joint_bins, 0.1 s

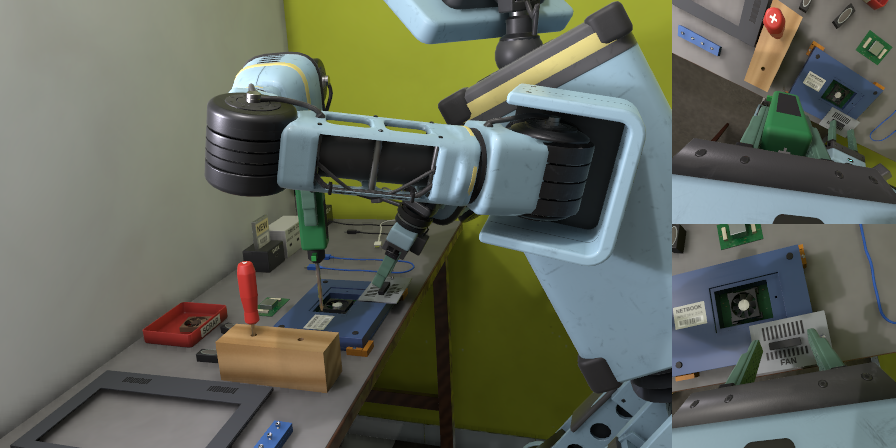R joints 70 34 -70 139 26 -110 -102, 392 -128 69, 50 -2 -87, 3 -100 4, 64. L joints 129 32 -85 113 -76 98 98, 425 109 259, 0 1 -100, 27 -96 -1, 42. Torso joints 407. Base. Camera 7 1003 520, 38 -89 -27, -93 -37 -9

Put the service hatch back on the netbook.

126 129 126 126 125 131 128 148 128 128 128 128 128 128 128 74 128 128 128 128
